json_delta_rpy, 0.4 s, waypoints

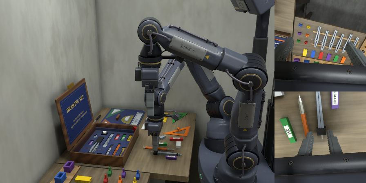R 368 24 38, 0 0 -100, 15 99 0, 29. L 375 322 344, 0 0 -100, 0 100 0, 110. Base. Camera 341 1212 695, 8 -94 -33, -100 -8 -3

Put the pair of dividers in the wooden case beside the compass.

{"right": {"position": {"x": 0.8, "y": 1.9, "z": -20.9}}, "left": {"position": {"x": -0.1, "y": 0.1, "z": 0.0}, "rotation": {"roll": 0.0, "pitch": -0.1, "yaw": 0.0}}, "base": {"forward": -0.1, "left": 0.1, "turn_left": 0.0}}
